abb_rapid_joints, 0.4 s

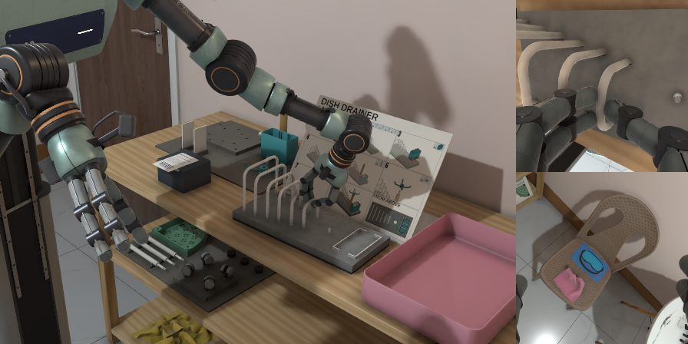R joints 8 14 137 7 -104 62, 505 -286 1212, 65 -9 -75, 41 -79 45, 126, tips 0 -75 146, 12 74 147, -12 74 147. L joints 33 23 32 6 -92 150, 417 494 880, -45 10 -89, 87 -18 -46, 4, tips 0 10 146, 12 -11 146, -12 -11 146. Torso joints 910. Base. Camera 947 -766 1606, -43 79 -43, 87 49 1
T_ROB_R: MoveAbsJ [7.8,14.2,136.8,6.7,-103.6,61.9], vmax, fine, tool0;
T_ROB_R: g_MoveTo 126.1;
T_ROB_R: Set_thumb [0.0,-74.9,145.6];
T_ROB_R: Set_index [11.5,73.7,146.7];
T_ROB_R: Set_middle [-11.5,73.7,146.7];
T_ROB_L: MoveAbsJ [33.2,22.7,32.4,5.9,-92.3,150.0], vmax, fine, tool0;
T_ROB_L: g_MoveTo 3.5;
T_ROB_L: Set_thumb [0.0,9.7,145.6];
T_ROB_L: Set_index [11.5,-11.1,146.3];
T_ROB_L: Set_middle [-11.5,-10.8,146.3];
Set_torso [910.3];
Set_base [0.0,0.0,0.0];

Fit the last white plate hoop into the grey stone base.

T_ROB_R: MoveAbsJ [7.9,14.1,136.7,6.6,-103.6,61.8], vmax, fine, tool0;
T_ROB_R: Set_index [11.5,73.6,146.8];
T_ROB_R: Set_middle [-11.5,73.6,146.8];
T_ROB_L: MoveAbsJ [34.7,22.5,29.3,5.3,-90.5,149.8], vmax, fine, tool0;
T_ROB_L: g_MoveTo 0.0;
T_ROB_L: Set_thumb [0.0,0.8,141.7];
T_ROB_L: Set_index [11.5,-5.3,144.1];
T_ROB_L: Set_middle [-11.5,-4.0,143.5];
Set_base [0.0,0.1,0.0];
